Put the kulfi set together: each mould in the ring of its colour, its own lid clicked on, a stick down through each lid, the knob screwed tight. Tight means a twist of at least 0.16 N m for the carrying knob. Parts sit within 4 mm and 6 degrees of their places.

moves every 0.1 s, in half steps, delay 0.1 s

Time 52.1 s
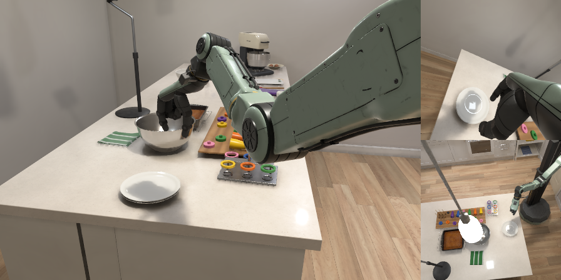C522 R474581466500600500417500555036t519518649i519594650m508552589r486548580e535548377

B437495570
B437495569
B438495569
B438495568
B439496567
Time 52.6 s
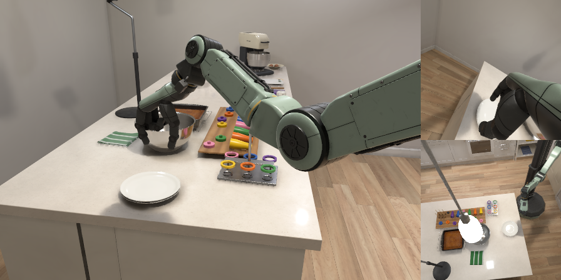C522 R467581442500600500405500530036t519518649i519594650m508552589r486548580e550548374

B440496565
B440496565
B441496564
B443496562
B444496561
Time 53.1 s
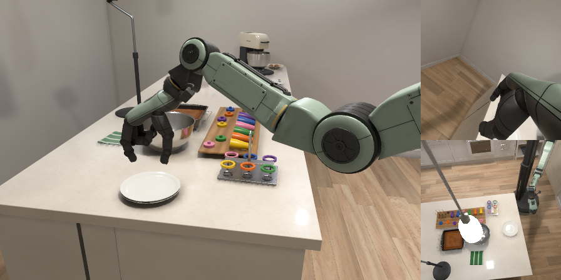C522 R467581419499600500400499504036t519518649i519594650m508552589r486548580e564548374

B445497559
B446497557
B449497555
B450497554
B452497551
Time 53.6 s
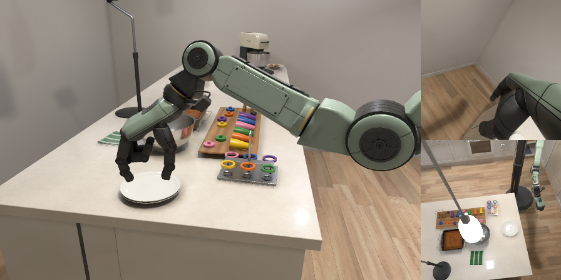C522 R471581401500600500401499483036t519518649i519594650m508552589r486548580e577548378

B454498548
B456498545
R500500502 B458498545
B461498542
B463499538
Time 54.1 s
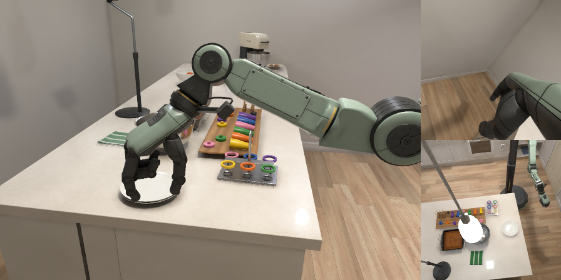C522 R478581385500600500407499464036t519518649i519594650m508552589r486548580e586548383

B466499535
R498502500 B468499534
B470499532
R500500500 B473499528
B476499525
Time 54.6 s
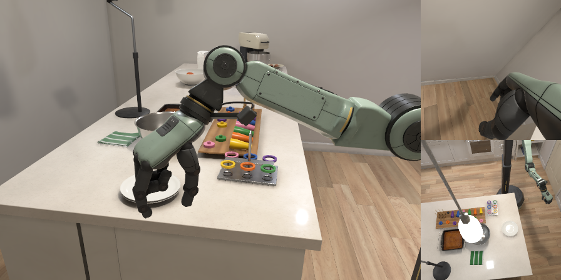C522 R485581374500600500413500451036t519518649i519594650m508552589r486548580e592548388

R500500500 B479500521
B482500518
B484500517
R500500500 B487500516
B490500512
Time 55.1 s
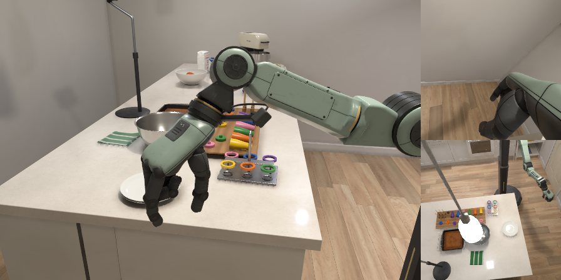C522 R489581370500600500417500445036t519518649i519594650m508552589r486548580e595548391

B493500509
B496500506
hold
B497500502
B493500501
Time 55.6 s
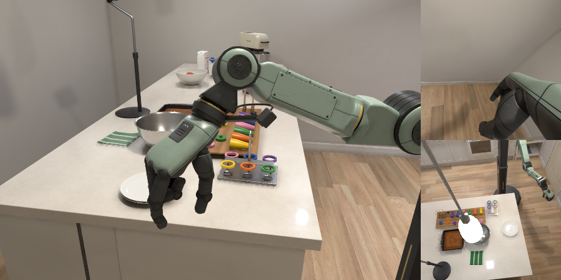C522 R490581369500600500418500443036t519518649i519594650m508552589r486548580e596548392

B489500499
B485500498
B480500496
B476500495
B472500494
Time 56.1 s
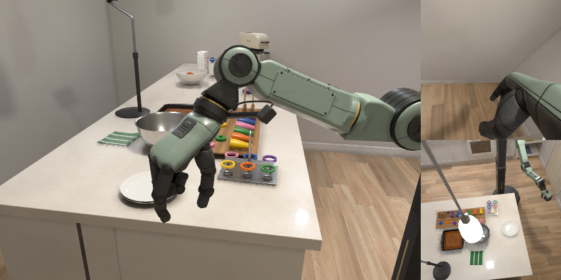C522 R492581377500600500418500443036t519518649i519594650m508552589r486548580e597548402

B468500493
B464500492
B461501492
B457501492
B454501494
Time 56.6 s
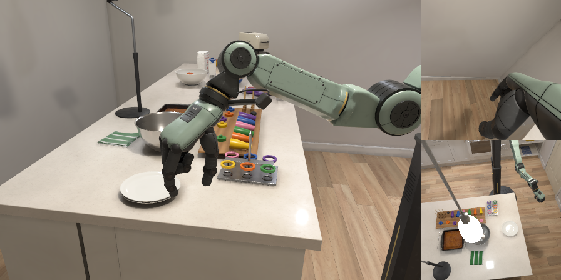C522 R493581400500600500417500445036t519518649i519594650m508552589r486548580e599548424

B451501495
B449501494
B446501494
B443501493
B441501493
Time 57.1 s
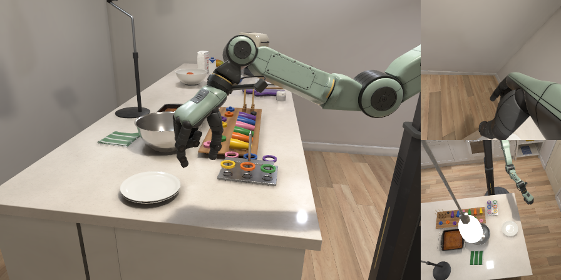C522 R497581437500600500415500447036t519518649i519594650m508552589r486548580e603548455

B439501494
B437500494
B436500493
B435501491
B434501491
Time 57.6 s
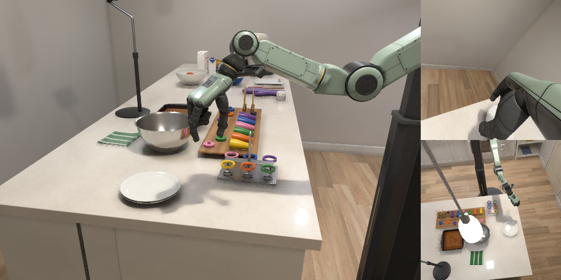C522 R502581472500600500414500449036t519518649i519594650m508552589r486548580e610548492

B434500494
B433500493
B433501491
B434501491
B434500493
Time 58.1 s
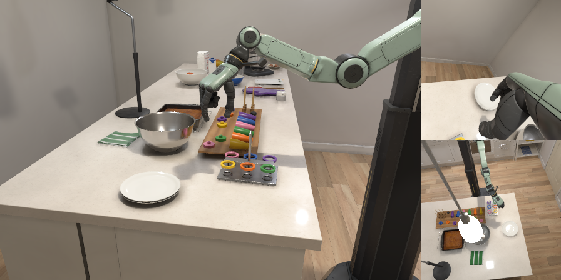C522 R510581515500600500412500452036t519518649i519594650m508552589r486548580e617548530

B435500493
B436501491
B438501491
B440500494
B441500495
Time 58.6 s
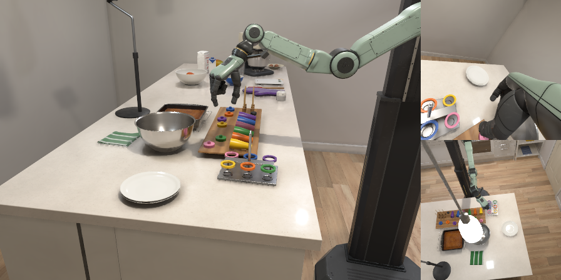C522 R519581558500600499411499455036t519518649i519594650m508552589r486548580e626548566

B443500492
B446501492
B449501493
B452500495
B454500496
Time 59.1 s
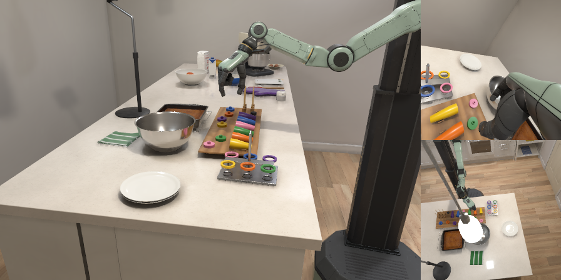C522 R526581589500600499410499457036t519518649i519594650m508552589r486548580e634548597

B458500495
B461500495
B465500496
B469500495
B473500496
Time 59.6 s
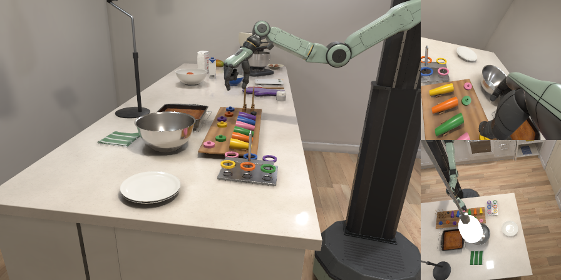C522 R532581615500600499409499459036t519518649i519594650m508552589r486548580e640548618

B476500497
B480500498
B485500498
B490500498
B494500499
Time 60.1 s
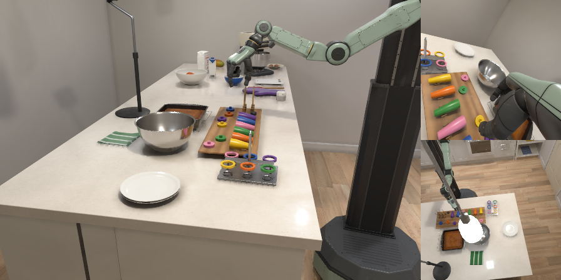C522 R535581625500600499408499460036t519518649i519594650m508552589r486548580e643548628

hold
hold
hold
hold
hold
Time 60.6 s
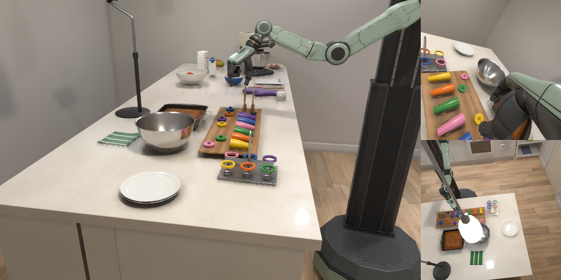C522 R535581626500600500408500460036t519518649i519594650m508552589r486548580e643548629

hold
R500500498
R502500496 B500500499
B500500498
B501500497
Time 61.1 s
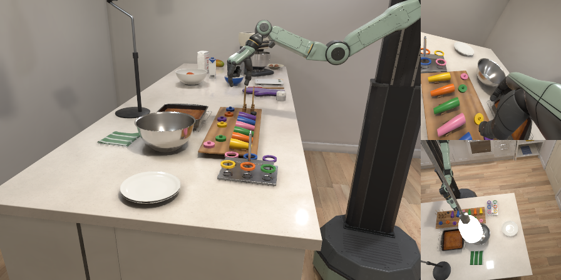C522 R536581626500600500408500460036t519518649i519594650m508552589r486548580e643548629

R500500498500498500500 B501500496
R500500494 B501500496
R502500494 B501500495
R503498492 B501500495
R503498490500498500500 B501500494
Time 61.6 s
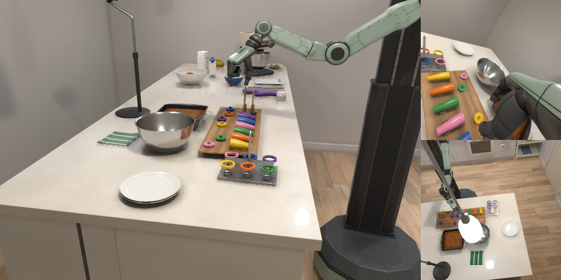C522 R535581628500600500408500461036t519518649i519594650m508552589r486548580e643548629

R501500488 B502500493
R501500488500498500500 B502500492
R503500486500496500500 B502500492
R503500484 B502500492
R503498484500498500500 B502500491
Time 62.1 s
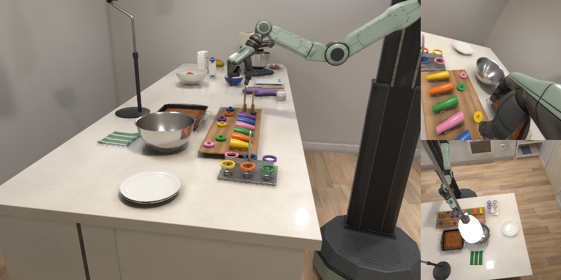C522 R535581628500600500408500461036t519518649i519594650m508552589r486548580e643549629

R503498482500496500500 B502500490
R502500480 B502500490
R502500478500496500500 B503500489
R504500478500496500500 B503500488
R504500478500496500500 B503500488
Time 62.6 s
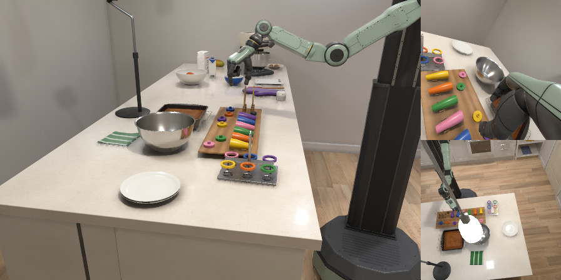C522 R535581629499600500408499461036t519518649i519594650m508552589r486548580e642550629

R504500476500494500500 B503500488
R504498474 B503500487
R504500472500496500500 B503500485
R504500472500494500500 B504500485
R504500470498494500500 B504500485
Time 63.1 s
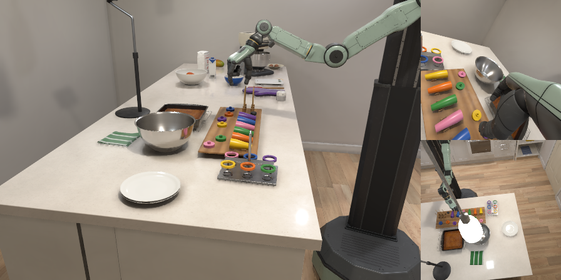C522 R536581631499600500407500462036t519518649i519594650m508552589r486548580e642551629

R503500466500494500500 B504500484
R503500466500494500500 B504500484
R505498465500494500500 B504500483
R505500463500494500500 B504500483
R505500463500494500500 B504500482
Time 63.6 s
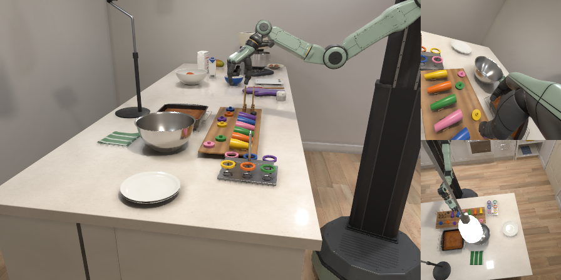C522 R536581631499600500407499463036t519518649i519594650m508552589r486548580e641553628

R505500461500492498500 B504500482
R505500461500492498500 B504500481
R505500459498492500500 B505500481
R505500457498492500500 B505500480
R505500457500492500500 B505500480
